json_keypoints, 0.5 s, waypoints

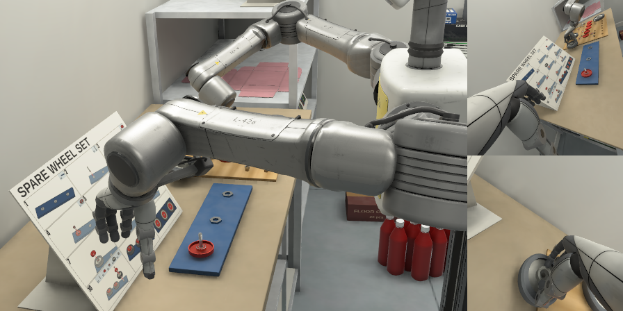R 642 -243 52, 1 0 -100, 99 -16 1, 16, tips 16 28 122, 18 71 123, 7 49 68, -11 46 60. L 501 443 231, 0 0 -100, -71 70 0, 104, tips 9 10 133, 25 -112 135, 6 -113 135, -11 -113 131. Base. Camera 190 1121 708, 20 -89 -41, -98 -20 -4
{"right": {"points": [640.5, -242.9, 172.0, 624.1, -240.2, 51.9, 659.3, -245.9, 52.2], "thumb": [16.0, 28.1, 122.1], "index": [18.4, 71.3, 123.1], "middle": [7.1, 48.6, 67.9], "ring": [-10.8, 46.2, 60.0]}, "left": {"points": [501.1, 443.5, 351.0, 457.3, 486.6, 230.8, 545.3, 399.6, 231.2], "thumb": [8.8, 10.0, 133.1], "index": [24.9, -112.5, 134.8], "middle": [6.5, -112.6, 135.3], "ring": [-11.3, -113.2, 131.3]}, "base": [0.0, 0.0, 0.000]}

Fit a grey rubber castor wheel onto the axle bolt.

{"right": {"points": [573.1, -64.6, 172.0, 560.6, -64.7, 52.2, 580.9, -66.4, 51.9], "thumb": [17.0, 40.0, 119.1], "index": [19.6, 60.5, 118.7], "middle": [7.1, 48.6, 67.8], "ring": [-10.8, 46.3, 59.9]}, "left": {"points": [500.7, 443.7, 350.9, 457.0, 486.9, 230.7, 545.0, 399.9, 231.1]}, "base": [0.0, -0.1, 0.000]}
